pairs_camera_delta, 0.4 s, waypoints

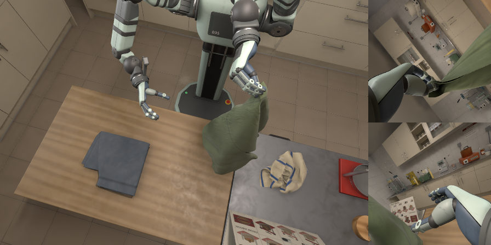R -82 -58 809, 88 48 5, -44 83 -35, 74, tips 12 -4 105, 17 83 106, 3 82 105, -11 83 102. L 177 -75 533, 58 81 -4, 78 -55 29, 0, tips 14 -34 105, 19 -43 106, 4 -39 105, -10 -38 102. Base. Camera 1142, 3 -38 -93

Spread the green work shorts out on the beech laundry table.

R: position x=+0 y=+0 z=+0 grip=-1 thumb thumb_x=+0 thumb_y=+0 thumb_z=+0 index index_x=+0 index_y=+0 index_z=+0 middle middle_x=+0 middle_y=+0 middle_z=+0 ring ring_x=+0 ring_y=+0 ring_z=+0 | L: position x=+1 y=+0 z=-1 rotation rx=+0.1 ry=+0.0 rz=+0.0 thumb thumb_x=+5 thumb_y=-42 thumb_z=-30 index index_x=-5 index_y=+29 index_z=-17 middle middle_x=+1 middle_y=+14 middle_z=-9 ring ring_x=+0 ring_y=-1 ring_z=+0 | base forward=+0 left=+1 turn_left=+0.0
